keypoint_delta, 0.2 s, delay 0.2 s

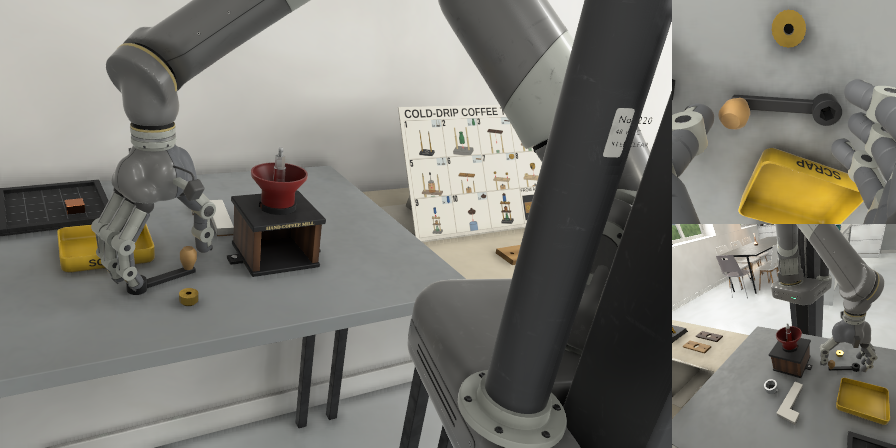R -223 444 776, 2 100 2, -71 3 -71, 120, tips 0 -74 175, 30 59 178, 0 69 178, -30 59 178. Camera 491, 4 43 90, 100 -9 0

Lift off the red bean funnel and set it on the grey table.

R510408507507500507490500490t500496500i500517500m500507500r500517500
